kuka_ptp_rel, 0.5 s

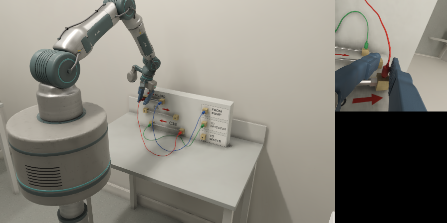R joints 26 58 88 31 38 -27, 618 -197 994, 14 28 -95, 39 87 31, 24. Torso joints 410. Base. Camera -914 -456 1615, 91 6 -41, 7 -100 2

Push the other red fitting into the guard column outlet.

PTP_REL {A1 0.31, A2 -3.08, A3 4.66, A4 1.03, A5 -1.26, A6 -1.60}
